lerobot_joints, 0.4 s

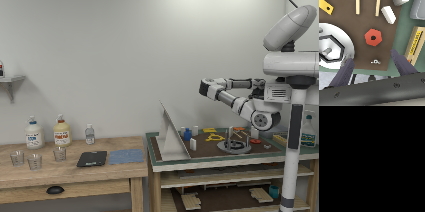R joints 14 108 83 119 -109 -88 -99, 338 -400 994, 0 1 -100, -56 -83 -1, 81. Torso joints 629. Base. Camera 89 1214 1416, 50 -84 -21, -86 -51 -3
{"j1.pos": 14.2, "j2.pos": 107.8, "j3.pos": 83.2, "j4.pos": 118.6, "j5.pos": -109.4, "j6.pos": -87.7, "j7.pos": -99.0, "grip.pos": 74, "t1.pos": 629.1, "forward.pos": 0.0, "left.pos": 0.0, "turn_left.pos": 0.0}

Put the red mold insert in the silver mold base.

{"j1.pos": 15.3, "j2.pos": 107.5, "j3.pos": 84.1, "j4.pos": 118.0, "j5.pos": -108.4, "j6.pos": -87.4, "j7.pos": -99.1, "grip.pos": 74, "t1.pos": 629.2, "forward.pos": 0.1, "left.pos": 0.1, "turn_left.pos": 0.0}
